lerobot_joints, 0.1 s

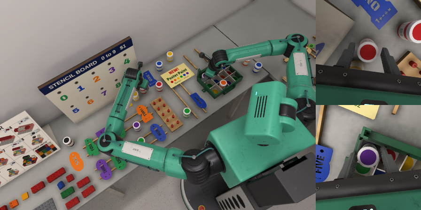R joints 85 41 -94 113 -105 73 -145, 558 -114 61, 20 16 -97, 64 -77 0, 50. L joints 70 48 -71 92 79 -79 -8, 666 259 59, 17 -20 -97, -76 -64 0, 55. Torso joints 568. Base. Camera -45 404 1221, 43 -14 -89, -42 -90 -7
{"right_j1.pos": 84.9, "right_j2.pos": 40.7, "right_j3.pos": -93.7, "right_j4.pos": 113.4, "right_j5.pos": -105.5, "right_j6.pos": 72.6, "right_j7.pos": -144.9, "right_grip.pos": 46, "left_j1.pos": 70.4, "left_j2.pos": 47.6, "left_j3.pos": -71.3, "left_j4.pos": 92.4, "left_j5.pos": 78.7, "left_j6.pos": -79.3, "left_j7.pos": -7.9, "left_grip.pos": 50, "t1.pos": 567.6, "forward.pos": 0.0, "left.pos": 0.0, "turn_left.pos": 0.0}

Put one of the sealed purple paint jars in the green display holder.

{"right_j1.pos": 84.9, "right_j2.pos": 40.6, "right_j3.pos": -93.6, "right_j4.pos": 113.4, "right_j5.pos": -105.5, "right_j6.pos": 72.8, "right_j7.pos": -144.4, "right_grip.pos": 48, "left_j1.pos": 71.0, "left_j2.pos": 47.7, "left_j3.pos": -71.0, "left_j4.pos": 92.6, "left_j5.pos": 79.1, "left_j6.pos": -80.1, "left_j7.pos": -7.7, "left_grip.pos": 31, "t1.pos": 567.7, "forward.pos": 0.0, "left.pos": -0.1, "turn_left.pos": 0.0}
